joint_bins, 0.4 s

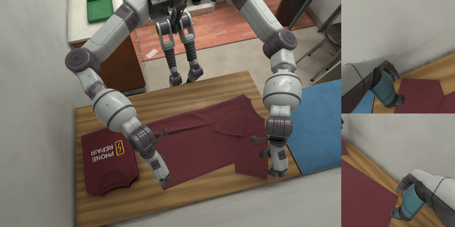R joints 102 65 -80 87 -112 52 -152, 838 -472 917, 0 1 -100, 100 0 0, 50, tips 22 22 153, 30 93 155, 5 93 155. L joints 102 14 -73 57 44 -65 46, 1002 9 891, -1 1 -100, -100 0 1, 52, tips 21 -22 153, 29 -94 154, 6 -94 154. Torso joints 431. Base. Camera 951 -431 1801, -39 11 -92, 38 92 -5

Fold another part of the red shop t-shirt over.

123 115 127 107 127 119 125 87 128 130 128 128 126 128 128 126 128 125 120 129 112 128 138 119 111 128 128 128 128 128 128 128 128 128 128 128 128 128
